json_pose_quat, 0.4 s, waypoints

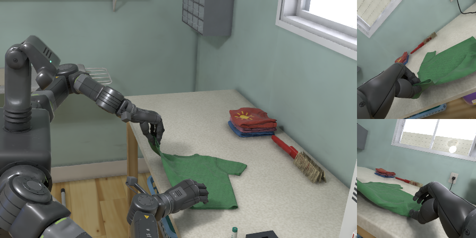R 496 -17 906, 51 52 -69, 78 7 63, 25, tips 15 27 124, 21 67 126, 4 66 125, -12 66 121, -27 69 110. L 448 243 970, 26 2 -97, -96 -9 -26, 0, tips 14 -40 125, 22 -51 126, 4 -50 126, -12 -47 122, -28 -48 110. Base. Camera 131 -1046 1638, 27 88 -40, 96 -28 3
{"right": {"position": [0.496, -0.017, 0.906], "rotation": [0.048, 0.560, 0.729, 0.392], "gripper": 0.025, "thumb": [0.015, 0.027, 0.124], "index": [0.021, 0.067, 0.126], "middle": [0.004, 0.066, 0.125], "ring": [-0.012, 0.066, 0.121], "little": [-0.027, 0.069, 0.110]}, "left": {"position": [0.448, 0.243, 0.970], "rotation": [0.097, -0.732, 0.668, -0.089], "gripper": 0.000, "thumb": [0.014, -0.040, 0.125], "index": [0.022, -0.051, 0.126], "middle": [0.004, -0.050, 0.126], "ring": [-0.012, -0.047, 0.122], "little": [-0.028, -0.048, 0.110]}, "base": [0.000, 0.000, 0.000]}

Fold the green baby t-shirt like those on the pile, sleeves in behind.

{"right": {"position": [0.498, -0.024, 0.923], "rotation": [0.012, 0.593, 0.734, 0.329], "thumb": [0.015, 0.026, 0.124], "middle": [0.004, 0.066, 0.126]}, "left": {"thumb": [0.017, -0.060, 0.117], "index": [0.020, -0.038, 0.121], "middle": [0.005, -0.043, 0.123]}}
